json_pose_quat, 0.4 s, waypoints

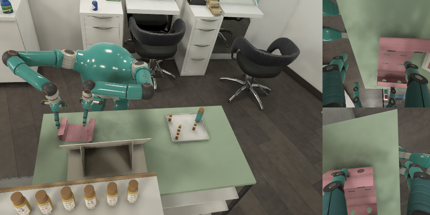R 431 -179 63, -8 7 -99, -99 -13 7, 126, tips 0 -74 146, 12 74 147, -12 74 147. L 414 -31 100, -4 -15 -99, 99 12 -6, 126, tips 0 74 146, 12 -74 147, -12 -74 147. Base. Camera 1370 344 1265, -69 4 -73, -9 99 13
{"right": {"position": [0.431, -0.179, 0.063], "rotation": [0.001, 0.748, -0.661, -0.051], "gripper": 0.126, "thumb": [0.000, -0.074, 0.146], "index": [0.012, 0.074, 0.147], "middle": [-0.012, 0.074, 0.147]}, "left": {"position": [0.414, -0.031, 0.100], "rotation": [0.035, 0.660, 0.747, -0.069], "gripper": 0.126, "thumb": [0.000, 0.074, 0.146], "index": [0.012, -0.074, 0.147], "middle": [-0.012, -0.074, 0.147]}, "base": [0.000, 0.000, 0.000]}

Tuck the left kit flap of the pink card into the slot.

{"right": {"index": [0.012, 0.073, 0.147]}, "left": {"position": [0.405, 0.030, 0.073], "rotation": [0.010, 0.660, 0.749, -0.053]}}
